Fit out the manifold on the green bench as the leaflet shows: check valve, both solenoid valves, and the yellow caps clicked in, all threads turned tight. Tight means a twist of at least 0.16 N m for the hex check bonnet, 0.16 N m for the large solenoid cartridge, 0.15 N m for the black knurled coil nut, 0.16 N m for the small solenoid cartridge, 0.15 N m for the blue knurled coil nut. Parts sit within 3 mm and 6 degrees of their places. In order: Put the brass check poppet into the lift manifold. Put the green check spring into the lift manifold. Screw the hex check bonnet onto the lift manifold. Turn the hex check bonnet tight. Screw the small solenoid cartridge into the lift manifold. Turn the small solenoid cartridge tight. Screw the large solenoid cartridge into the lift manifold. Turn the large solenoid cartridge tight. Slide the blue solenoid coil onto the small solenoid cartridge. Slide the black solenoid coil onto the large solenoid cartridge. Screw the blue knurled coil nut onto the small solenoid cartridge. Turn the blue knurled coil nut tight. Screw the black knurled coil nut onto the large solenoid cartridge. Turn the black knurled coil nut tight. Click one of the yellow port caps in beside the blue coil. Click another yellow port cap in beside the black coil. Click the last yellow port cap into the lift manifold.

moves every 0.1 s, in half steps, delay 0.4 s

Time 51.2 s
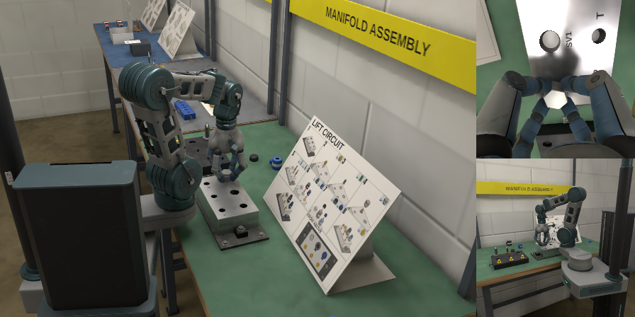C530 R498677543500600500420500560024t500479657i524500658m500522657r476500657e455588491

R500500500500622500500
R500500500500620500500
R500500500500620500500
R500500500500622500500
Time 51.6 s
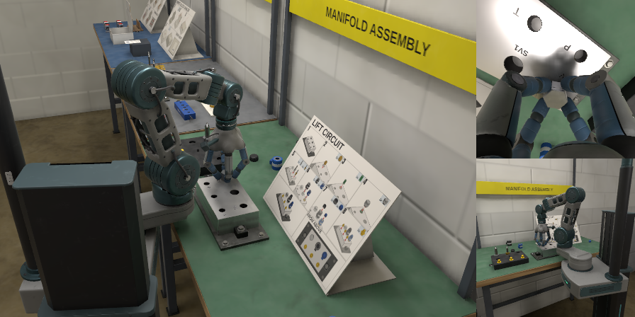C530 R498677543500600500495500600024t500479657i524500658m500522657r476500657e449588495

R500500500500622500500
R500500500500622500500e482498530
R500500500500620500500
R500500500500620500500
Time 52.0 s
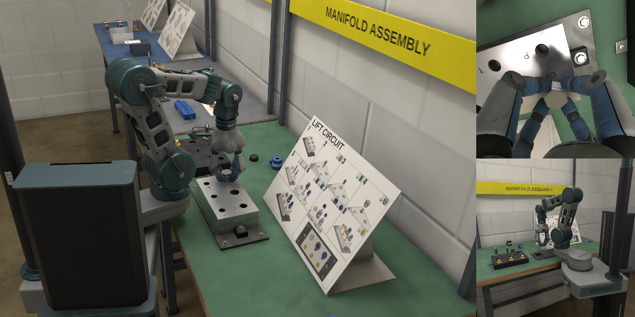C530 R498677543500600500574500567024t500479657i524500658m500522657r476500657e444589501

R500500500500622500500i474500487
R500500500500622500500
R498500501500620500500
R498500501500620500500
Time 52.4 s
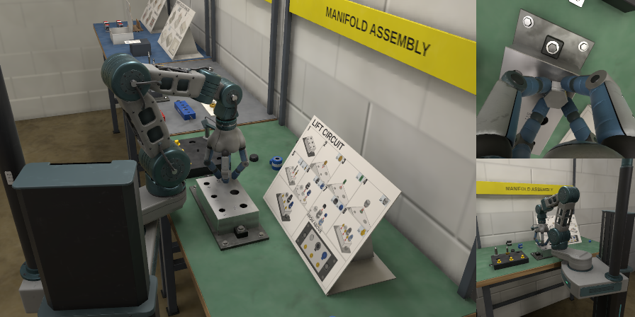C530 R498677543500600500599500485024t500479657i524500658m500522657r476500657e439588508

R500500500498620501500e492498523
R500500500498622501500
R500500500500622500500
R498500501499622498500t500512494i481500491m500482491r519500491
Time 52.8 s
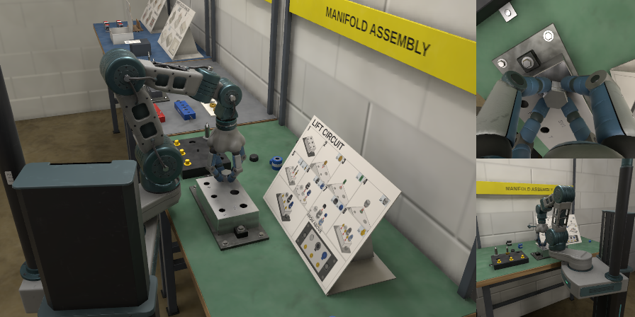C530 R498677543500600500551500414024t500479657i524500658m500522657r476500657e436588516

R498500501500620500500t500504498i493500497m500494497r507500497
R498500501500612500500t500499500i501500500m500501500r499500500
R500500500500572500500t500497500i503500500m500503500r497500500
R500500500500528500500t500495500i505500500m500505500r495500500
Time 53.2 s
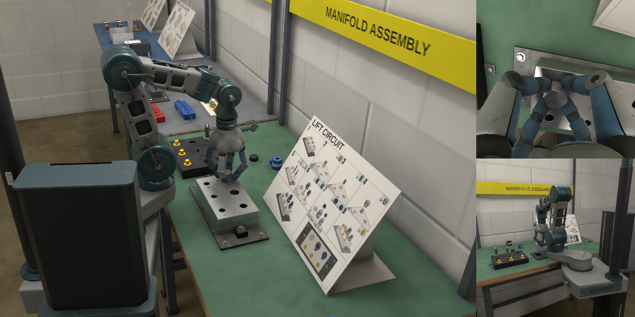C530 R498677543500600500466500406024t500479657i524500658m500522657r476500657e434587521

R500500500t500492500i506500499m500508500r492500500
Ri504500499m500506500r496500500
Rt500497500
R500500500500474500500m500501500
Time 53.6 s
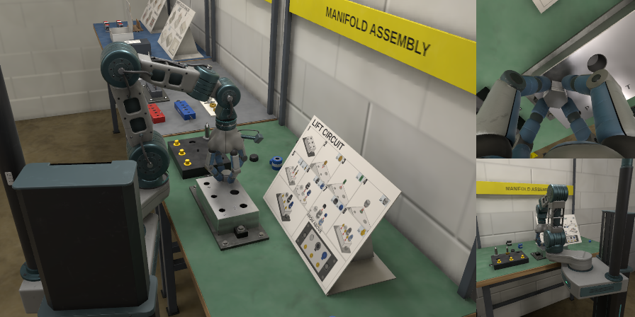C530 R498677543500600500412500453028t500476658i526500658m500524657r474500658e433587525

R500500500500430500500
R500500500500396500500
R500500500500384500500
R500500500500382500500
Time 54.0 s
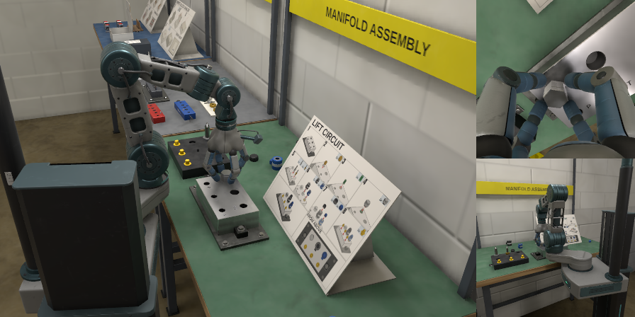C530 R498677543500600500411500455042t500469658i531500657m500530657r469500658e433587525

R500500500500384500500
R500500500500384500500
R500498500500384500500
R500498500500382500500
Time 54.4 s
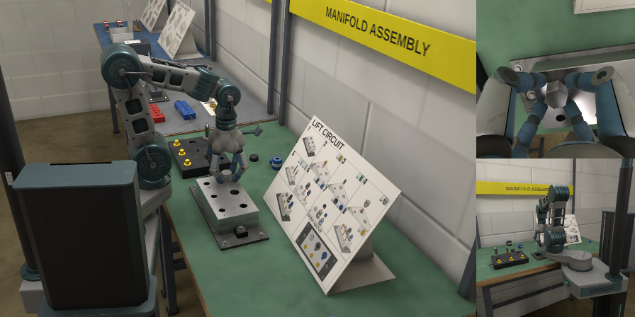C530 R498677543500600500456500410042t500469658i531500657m500530657r469500658e433587523

R500500500500384500500
R500502500500384500500
R502500499500384500500
R502500499500384500500
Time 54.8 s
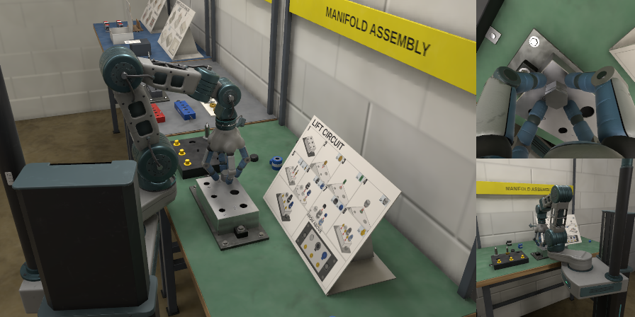C530 R498677543500600500538500407042t500469658i531500657m500530657r469500658e435588518

R500500500500384500500
R500500500500384500500
R500500500498384501500e525500463
R500500500498384501500
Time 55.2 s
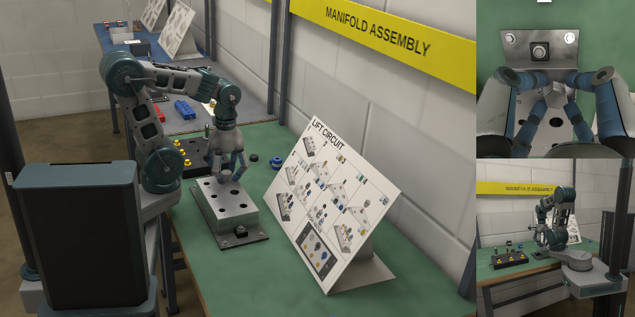C530 R498677543500600500595500467042t500469658i531500657m500530657r469500658e437588513

R500500500501382502500
R500500500501382502500
R500500500500384500500
R500500500500384500500
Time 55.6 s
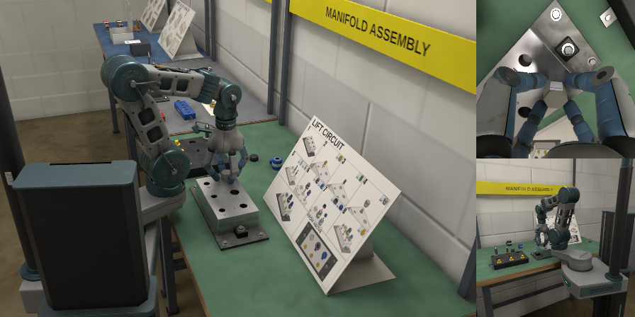C530 R498677543501600500587500549042t500469658i531500657m500530657r469500658e440589506

R500500500500384500500
R500500500500384500500
R500500500500384500500
R500498500500384500500
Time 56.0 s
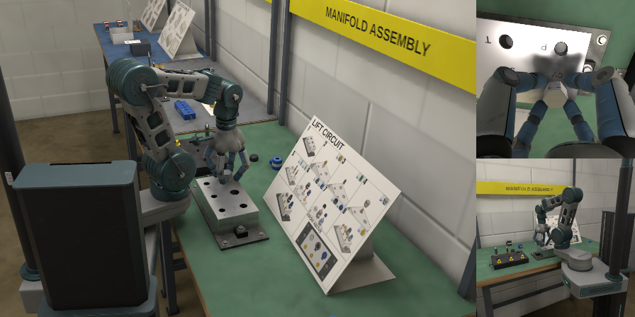C530 R498677543500600500520500598042t500469658i531500657m500530657r469500658e446589499

R500498500500384500500
R500500500500384500500
R500500500500384500500
R500500500500384500500t500505500i496500500m500495500r505500500
